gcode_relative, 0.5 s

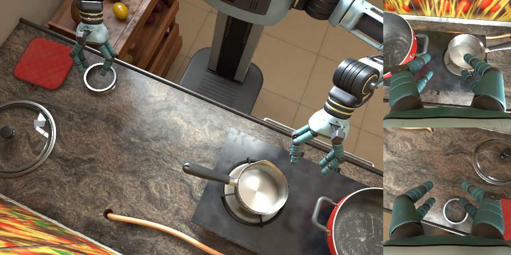R 505 -299 196, 60 18 -78, 28 -96 0, 49, tips 18 -33 131, 19 33 131, -19 33 131, -19 -33 131. L 542 345 293, 69 5 -72, 7 -100 0, 59, tips 19 38 131, 19 -38 131, -19 -38 131, -19 38 131. Camera 832 128 1041, -31 -10 -94, -41 91 4

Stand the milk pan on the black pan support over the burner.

T1 G91 G1 X0.0 Y0.0 Z0.0 A0.0 B0.0 C0.0 S50.3
T2 G91 G1 X-14.9 Y-1.4 Z4.7 A0.0 B0.0 C0.0 S60.1
